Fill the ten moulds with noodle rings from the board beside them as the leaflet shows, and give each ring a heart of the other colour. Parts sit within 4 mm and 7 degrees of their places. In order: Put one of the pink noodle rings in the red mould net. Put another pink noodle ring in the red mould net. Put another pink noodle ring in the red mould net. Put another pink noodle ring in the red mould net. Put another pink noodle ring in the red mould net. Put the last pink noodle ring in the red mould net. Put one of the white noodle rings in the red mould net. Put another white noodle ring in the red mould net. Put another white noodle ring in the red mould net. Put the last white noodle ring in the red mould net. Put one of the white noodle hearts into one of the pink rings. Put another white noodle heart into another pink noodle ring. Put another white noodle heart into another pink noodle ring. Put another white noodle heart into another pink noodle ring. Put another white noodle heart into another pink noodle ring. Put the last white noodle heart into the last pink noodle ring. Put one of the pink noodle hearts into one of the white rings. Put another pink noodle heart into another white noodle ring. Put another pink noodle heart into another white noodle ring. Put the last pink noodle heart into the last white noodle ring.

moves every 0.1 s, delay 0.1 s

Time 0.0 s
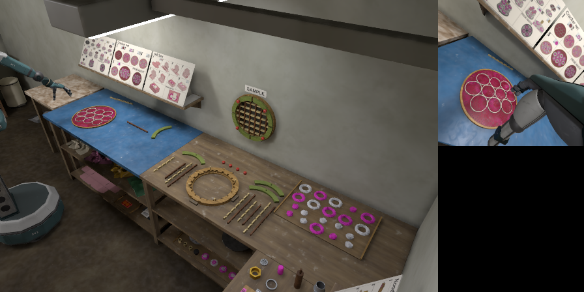C536 R186778800500600500578500563096t515488623i521606624m504606625e113670737

hold
R501497499
R502494497500501500500
R504487494500502500500
R506480491500503500500
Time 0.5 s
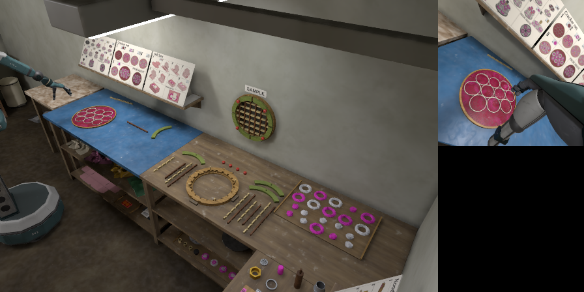C536 R187776799500600500579500561096t515488623i521606624m504606625e111669735

R508474487500504500500
R508470483500504500500
R507470483500504500500
R505475486500503500500
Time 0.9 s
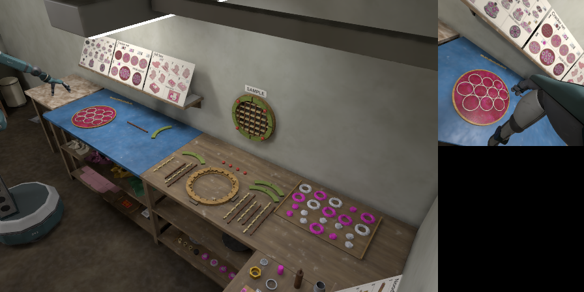C536 R190763793500600500582500557096t515488623i521606624m504606625e106667730

R504482490500502500500
R503488492
R502493495500501500500
hold
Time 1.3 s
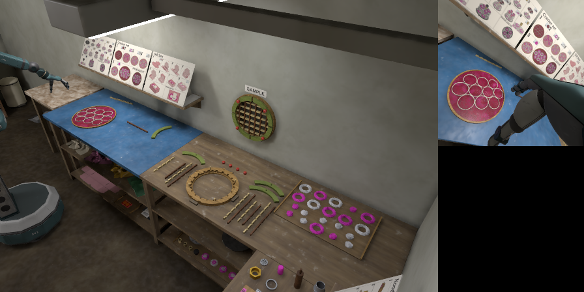C536 R191757790500600500584499555096t515488623i521606624m504606625e103666727

hold
hold
B500500498
B501500492
B502500484
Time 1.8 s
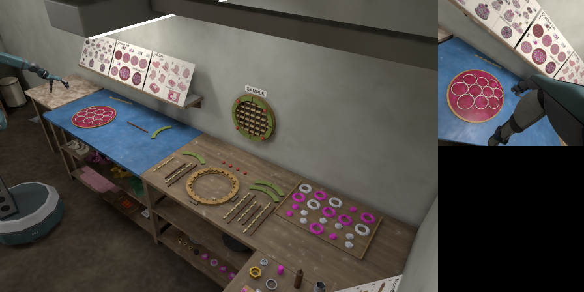C536 R192757789500600500584499554096t515488623i521606624m504606625e103666727

B503500475
B504500467
R500500499 B506500460
B506500454
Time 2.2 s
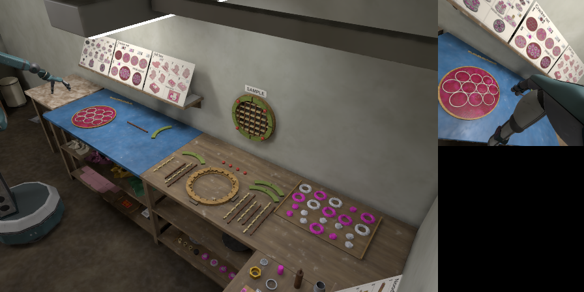C536 R199757780500600500588499547096t515488623i521606624m504606625e106666726

B507500447
R500500499 B508500441
B509500435
R501500500500500501500 B509499430
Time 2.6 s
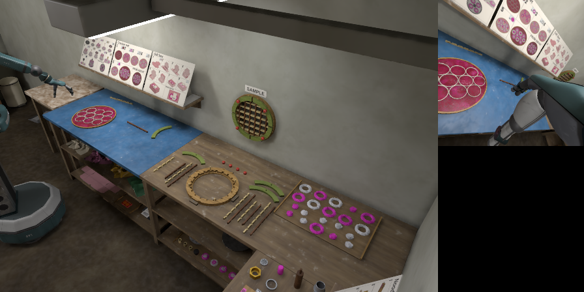C536 R214758758501600500596499530096t515488623i521606624m504606625e111666722

B510499426
R500500499 B510499423
B510499420
B511499418
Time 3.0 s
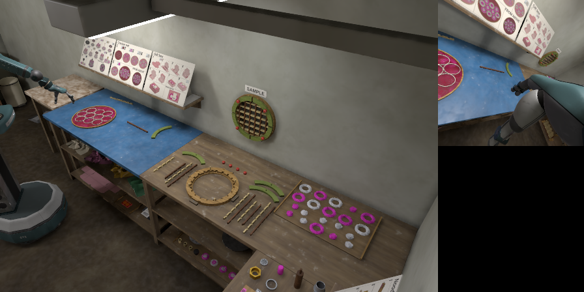C536 R224758732500600500600500509096t515488623i521606624m504606625e117666717

B511499417
B511499417
B511499417
B511499419
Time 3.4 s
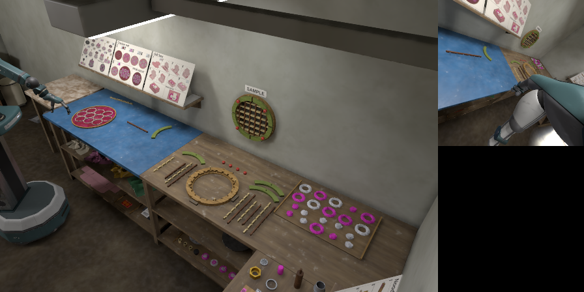C536 R229758693500600500598500481096t515488623i521606624m504606625e122666709

B510499421
B510499423
B510499427
B509499431
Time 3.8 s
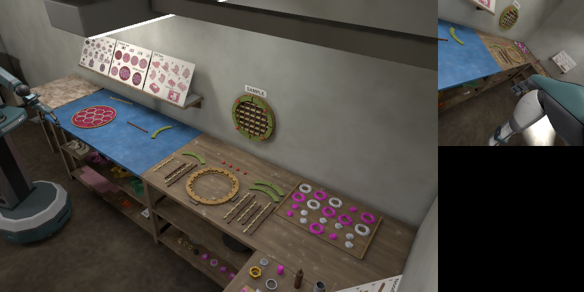C536 R225758661500600500591500459096t515488623i521606624m504606625e125666702

B508499436
B508499441
B507499448
B506499455
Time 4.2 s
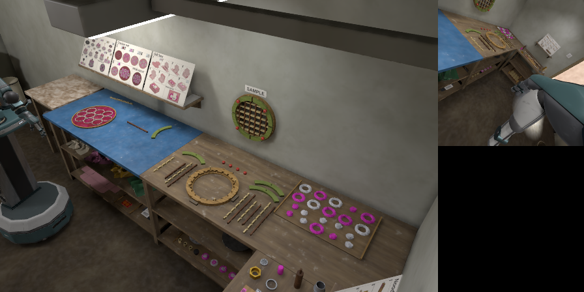C536 R216758637500600500582500443096t515488623i521606624m504606625e125666695

R500500500 B505499462
B504499469
R500500500 B503500476
B502500484
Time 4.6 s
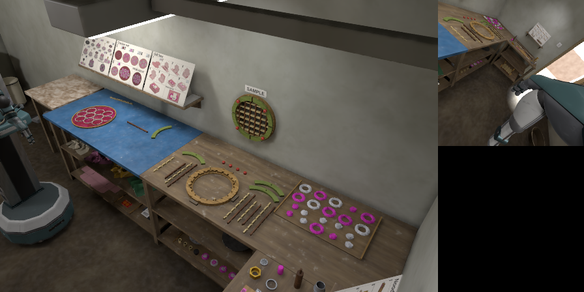C536 R211758626500600500577500436096t515488623i521606624m504606625e125666692

R500499501 B501500492
B501500498
B504500500
B508500501
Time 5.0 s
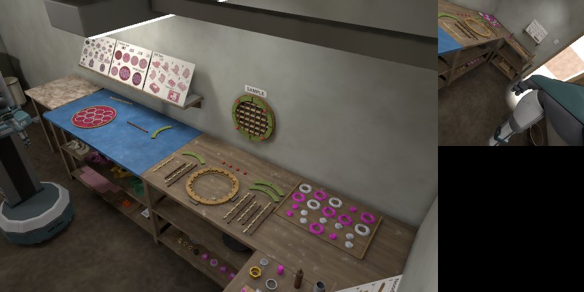C536 R210757623500600500575500434096t515488623i521606624m504606625e126666691

R501501499 B511500501
B515500501
B519500501
B522500502
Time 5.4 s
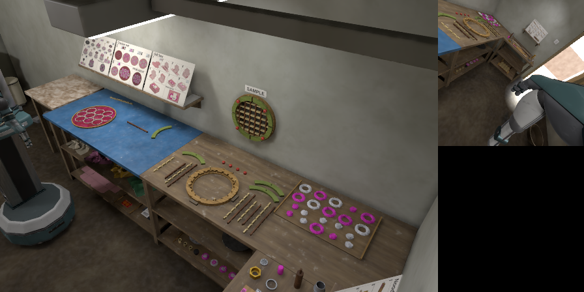C536 R214757620500600500575500434096t515488623i521606624m504606625e131666687

B526500502
B530500501
B533500501
B536500501
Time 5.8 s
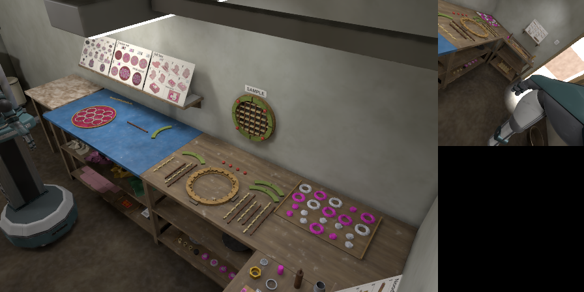C536 R224757613500600500575500434096t515488623i521606624m504606625e141666680

B540500501
B543500501
B546500501
B548500501
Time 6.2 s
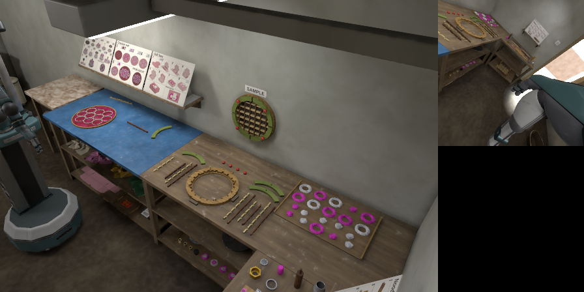C536 R239758603500600500576500434096t515488623i521606624m504606625e156666669

B551500500
B554500500
B557500500
B560500500
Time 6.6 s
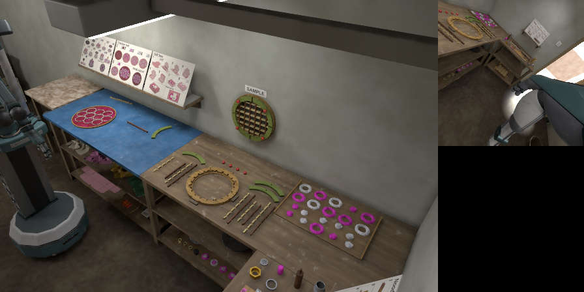C536 R260758588500600500576500435096t515488623i521606624m504606625e175666656

B562500500
B564500500
B565500500
B567500500
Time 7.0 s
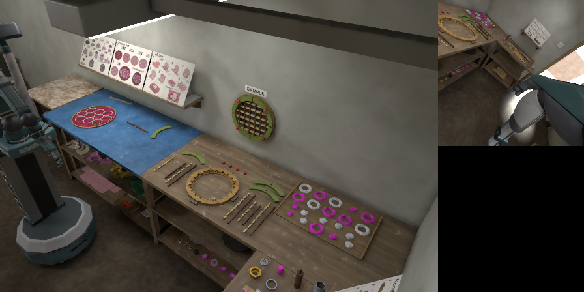C536 R280758575500600500576500435096t515488623i521606624m504606625e198666640

B569500501
B571500501
B572500500
B574500500
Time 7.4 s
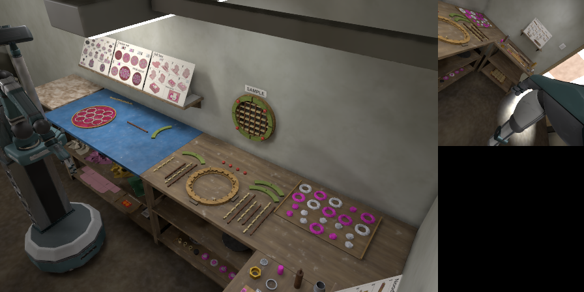C536 R308758555500600500576500435096t515488623i521606624m504606625e223666623

B575500500
B575500501
B575500500
B576500500
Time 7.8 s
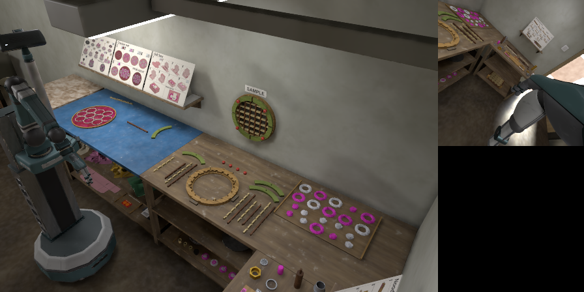C536 R335758537500600500576500435096t515488623i521606624m504606625e250666604

B577500500
B577500501
B576500501
B575500500
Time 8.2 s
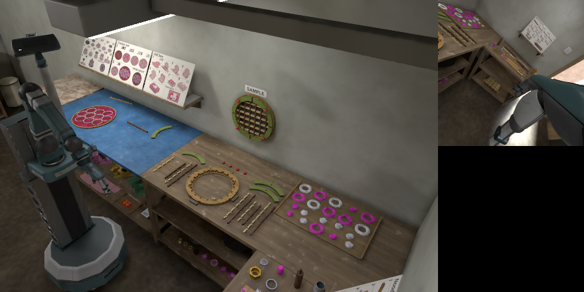C536 R359758520500600500576500435096t515488623i521606624m504606625e277666585

B575500500
B576500500
B575500500
B573500500
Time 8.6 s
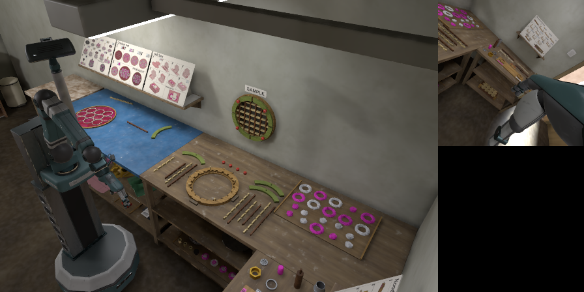C536 R389758499500600500576500435096t515488623i521606624m504606625e304666566

B571500501
B570500501
B569500500
B568500500
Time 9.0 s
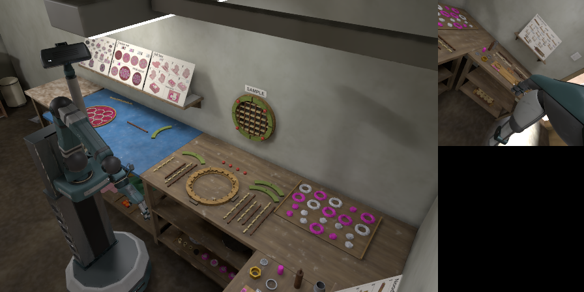C536 R411758484500600500576500435096t515488623i521606624m504606625e330666549

B566500500
B563500500
B561500500
B559500501
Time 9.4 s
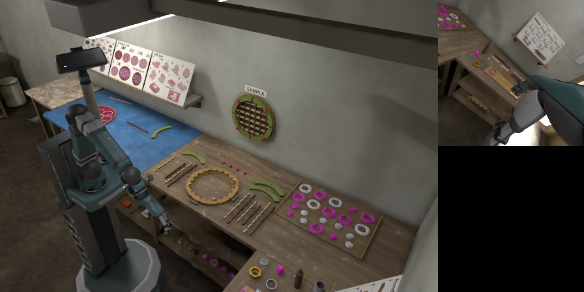C536 R435758467500600500576500435096t515488623i521606624m504606625e353666533

B557500501
B554500500
B551500500
B549500500
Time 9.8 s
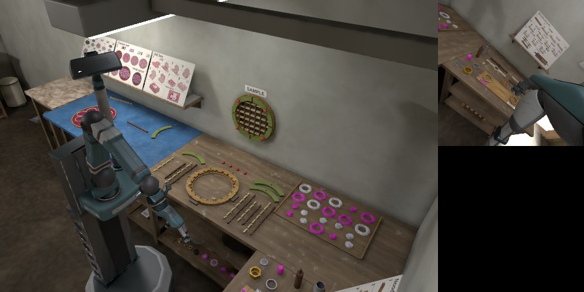C536 R455758454500600500576500435096t515488623i521606624m504606625e372666519

B546500500
B542500500
B539500500
B536500500
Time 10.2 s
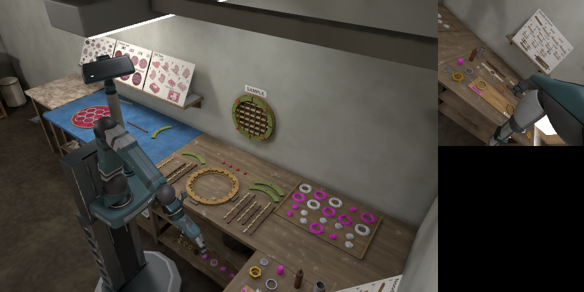C536 R471758443500600500576500435096t515488623i521606624m504606625e388666509

B533500500
B529500500
B526500500
B522500500
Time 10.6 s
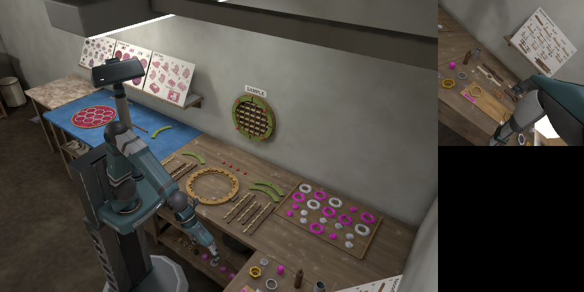C536 R482758435500600500576500435096t515488623i521606624m504606625e398666501

B518500500
B515500500
B511500500
B507500500
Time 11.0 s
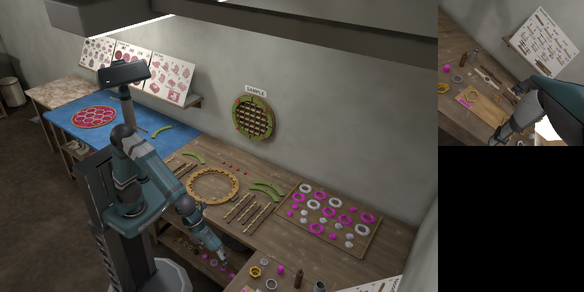C536 R489758430500600500576500435096t515488623i521606624m504606625e404666498

B504500500
B504500504
B509500516
B517501532
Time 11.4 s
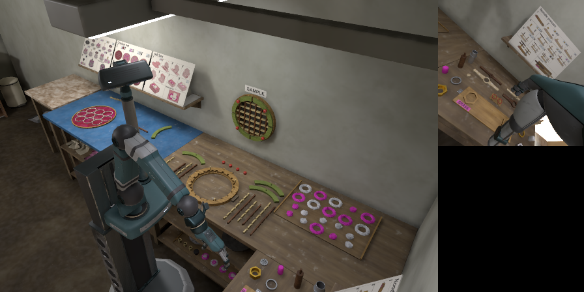C536 R491757431500600500577500436096t515488623i521606624m504606625e406666497

R502501500 B524501548
B530502559
R501500501 B534502566
B536502569
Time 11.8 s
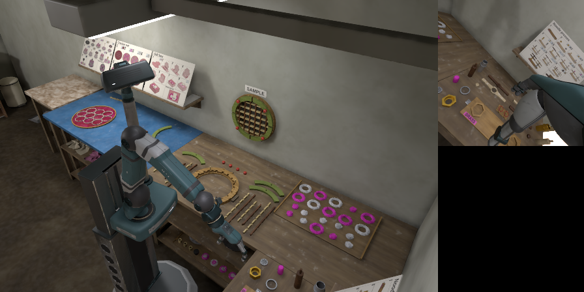C536 R516757445500600500587500451096t515488623i521606624m504606625e420666495

B536502568
B533502564
B528502554
B521501540
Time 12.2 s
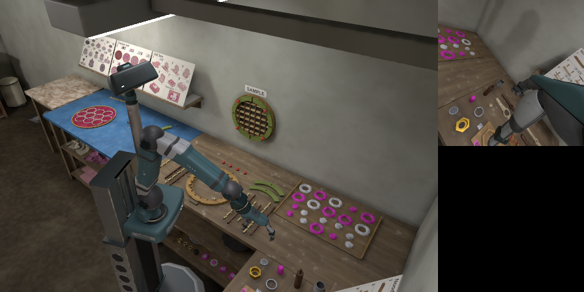C536 R540758466500600500595500468096t515488623i521606624m504606625e436666496

R498499500 B514501524
B506500510
R499499499
B500500501
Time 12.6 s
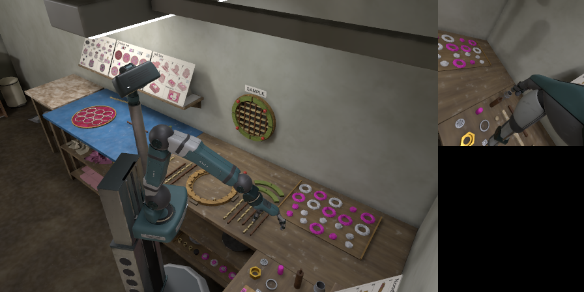C536 R545758471500600500596500472096t515488623i521606624m504606625e439666497

B502500503
R501501500 B503500506
B503500507
B504500509
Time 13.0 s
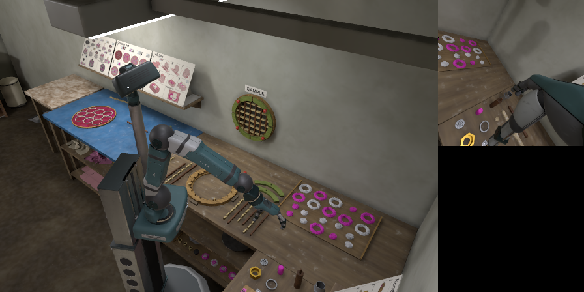C536 R546758472500600500596500473096t515488623i521606624m504606625e441666497

B505500510
B506500511
B506501512
B507501513
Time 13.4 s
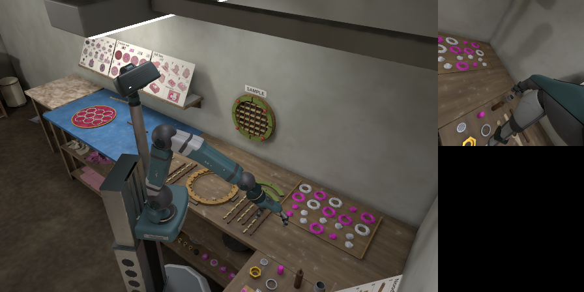C536 R549758476500600500597500476096t515488623i521606624m504606625e443666497

B507501514
B508501515
B508501516
B509501515
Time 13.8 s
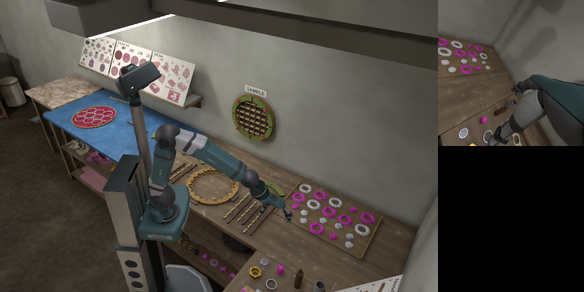C536 R553758482500600500598500481096t515488623i521606624m504606625e447666499

B509501516
B509501517
B509501517
B509501517
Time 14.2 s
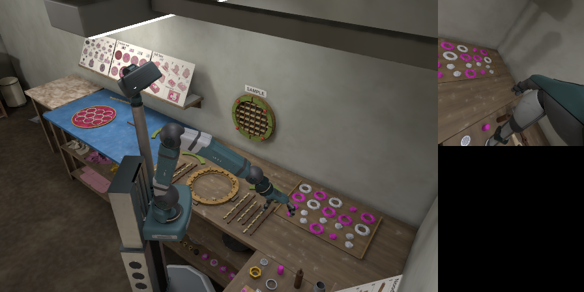C536 R558758488500600500599500486096t515488623i521606624m504606625e451666500

B509501517
B509501517
B509501516
B509501516
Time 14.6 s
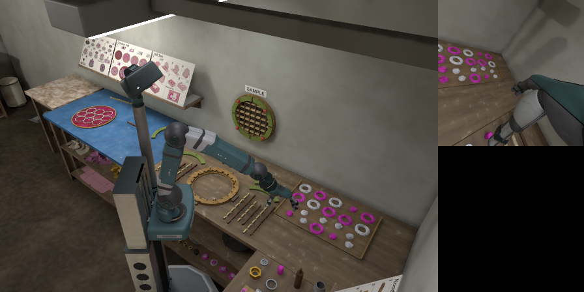C536 R563758497500600500600500492096t515488623i521606624m504606625e455666501

B508501515
B508501515
B508501515
B507500514
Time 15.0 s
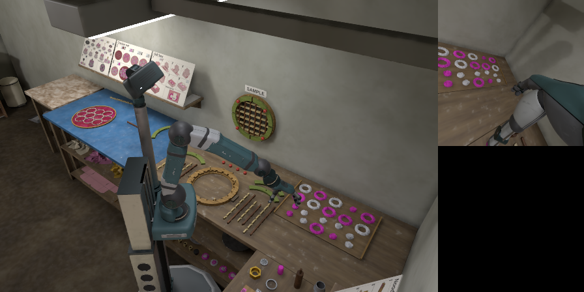C536 R566757503500600500600500496096t515488623i521606624m504606625e459666503

B506500512
B506500512
B506500511
B505500509
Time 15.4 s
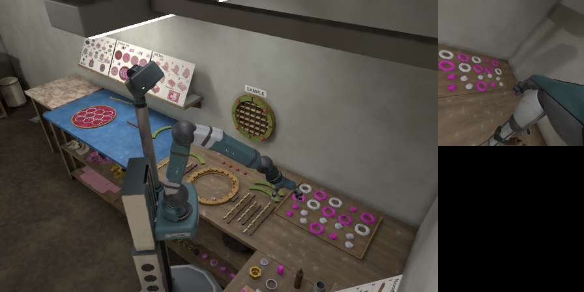C536 R569757508500600500600500500096t515488623i521606624m504606625e461666504

B504500508
B503500507
B502500506
hold
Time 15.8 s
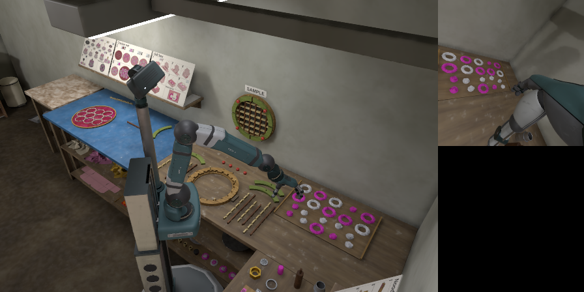C536 R571758511500600500600500502096t515488623i521606624m504606625e463666505

B501500502
hold
hold
hold
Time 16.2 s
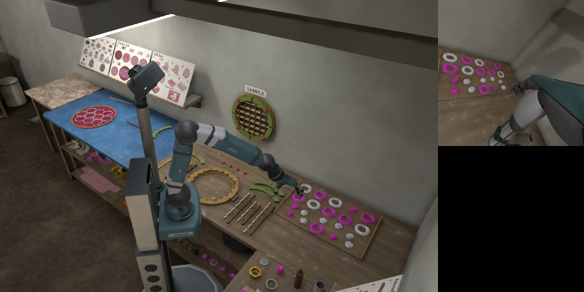C536 R571758512500600500600500502096t515488623i521606624m504606625e463666505

hold
hold
hold
hold
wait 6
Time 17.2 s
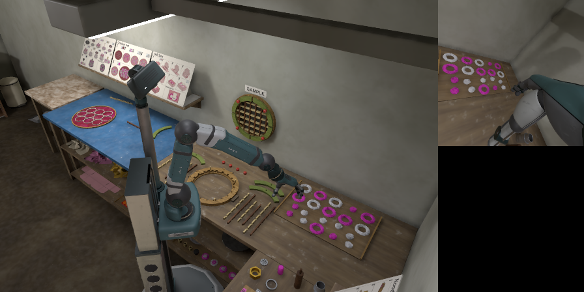C536 R571758512500600500600500502096t515488623i521606624m504606625e463666505

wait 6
B497500498
B486500492
B472500483
B459501477
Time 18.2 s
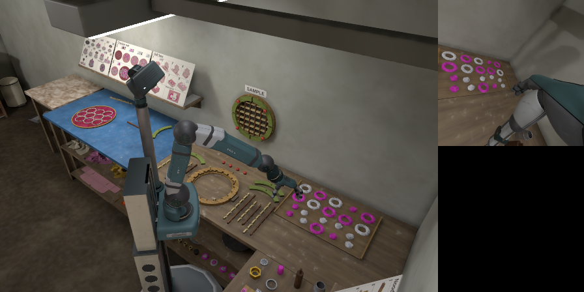C536 R566758507499600500600501499096t515488623i521606624m504606625e457666504

B449501471
B442501467
R499500499 B440502465
B443502465
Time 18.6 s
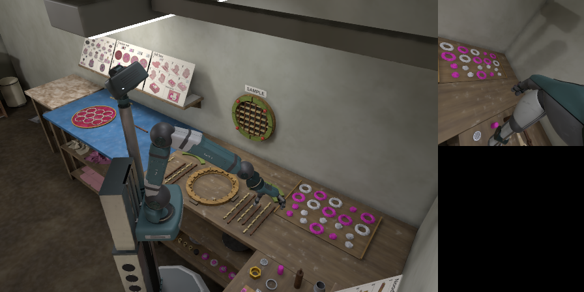C536 R541757492500600500599500489096t515488623i521606624m504606625e433666499

B449501470
B459501476
R501500501 B472500482
B488500492
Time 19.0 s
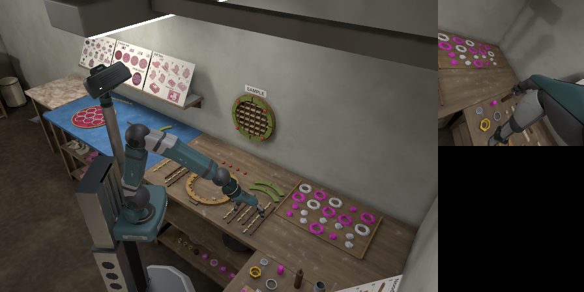C536 R521757482500600500598500482096t515488623i521606624m504606625e415666498

B504500491
B519500478
B534499459
R502501498 B546497444
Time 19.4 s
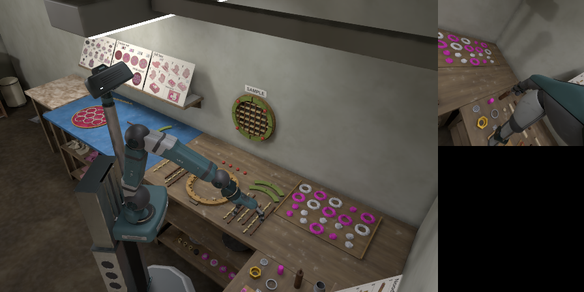C536 R527757474500600500597500476096t515488623i521606624m504606625e421666495

B554497436
B558496436
B557496437
B550497445
